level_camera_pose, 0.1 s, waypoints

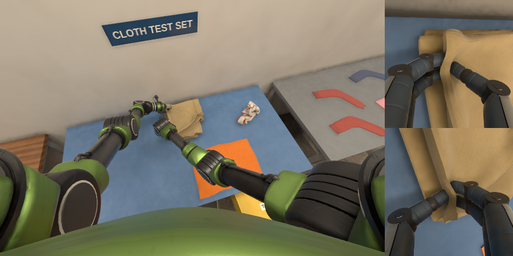R -136 879 444, 37 84 40, 90 -44 8, 0, tips 0 -7 142, 12 9 145, -12 11 146. L -184 882 620, 31 85 43, 93 -37 7, 0, tips 0 8 142, 12 -9 145, -12 -9 145. Base. Head 0 62. Camera 1744, 0 88 47, 100 0 0
R466720361537584540590456508000t500500500i500500500m500500500 L454721405531585543593463507000t500500500i500500500m500500500 B500500500 E500500

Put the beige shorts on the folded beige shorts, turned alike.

R466720361536584539590458508000t500521487i500480490m500480490 L454720405530585542593463507000t500478487i500519490m500520490 E496500
